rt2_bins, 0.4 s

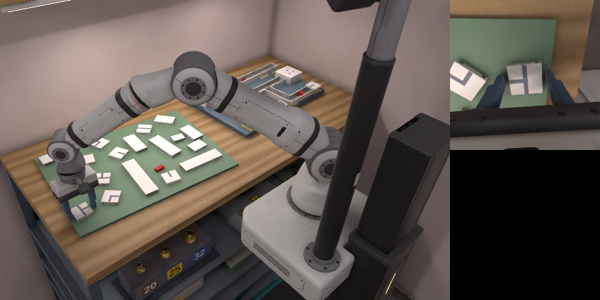R 479 510 903, 0 0 -100, -2 100 0, 60. Base. Camera -367 762 1744, 58 -54 -61, -66 -75 4

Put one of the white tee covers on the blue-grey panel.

0 128 128 128 128 128 128 166 128 128 128
